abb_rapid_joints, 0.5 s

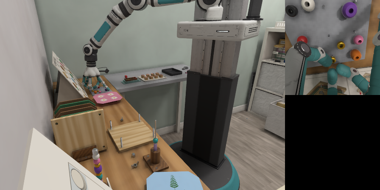R joints 58 83 53 8 43 -72, 436 -561 24, 10 3 -99, 99 13 10, 13, tips 0 -15 131, 109 -35 132, 9 11 131, -8 11 132, -112 -36 130. Torso joints 864. Camera 1028 454 444, -67 -64 -38, -68 73 -2
MoveAbsJ [58.3,82.7,52.9,8.4,42.9,-71.9], vmax, fine, tool0;
g_MoveTo 12.6;
Set_thumb [0.0,-14.5,131.3];
Set_index [109.4,-35.2,132.4];
Set_middle [8.6,11.3,131.4];
Set_ring [-8.5,11.3,131.7];
Set_little [-111.5,-36.3,130.3];
Set_torso [864.0];

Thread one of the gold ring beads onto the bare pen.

MoveAbsJ [58.2,84.6,50.9,8.4,42.8,-71.8], vmax, fine, tool0;
g_MoveTo 14.8;
Set_thumb [0.0,-15.6,132.1];
Set_index [113.7,-37.3,128.3];
Set_middle [9.1,12.5,132.4];
Set_ring [-9.3,12.5,132.6];
Set_little [-112.6,-36.9,129.2];
